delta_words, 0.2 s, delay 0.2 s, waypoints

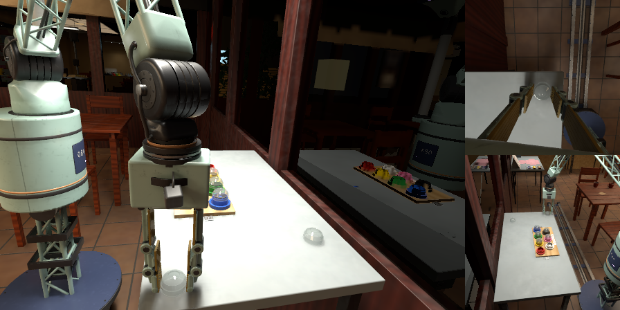R -85 370 385, 0 100 0, -100 0 -9, 48. Base. Camera 385, 2 31 95, 100 -7 0

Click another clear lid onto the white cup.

R left 2 up 32 away 17 tipaway 0 close 9 B500500500
